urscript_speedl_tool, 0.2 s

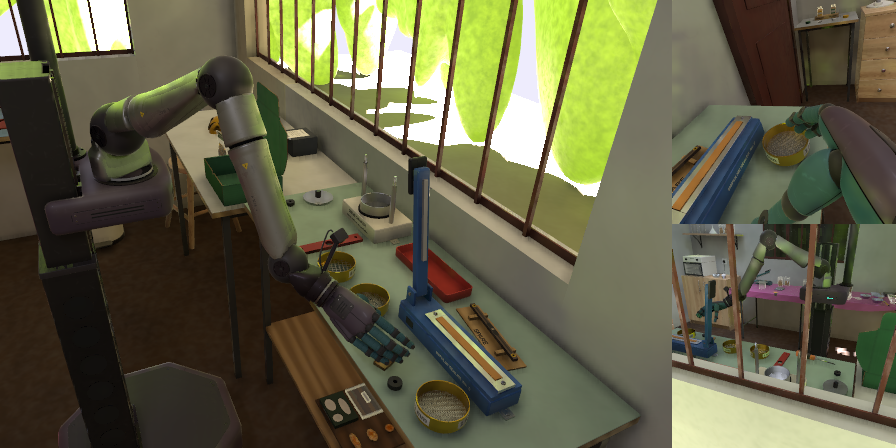R 129 677 778, 72 66 22, 39 -12 -91, 96, tips 15 -15 121, 21 109 122, 4 110 123, -13 110 120, -28 107 100. Base. Camera 803, 2 50 87, 100 -3 0

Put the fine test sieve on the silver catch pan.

speedl(in_tool([-0.089, 0.211, 0.000, 0.07, 0.26, -0.05]), a=5)
rq_move(0)
set_thumb([0.000, 0.000, 0.000])
set_index([0.000, 0.000, 0.000])
set_middle([0.000, 0.000, 0.000])
set_ring([0.000, 0.000, 0.000])
set_little([0.000, 0.000, 0.000])
set_base([0.000, 0.000, 0.00])
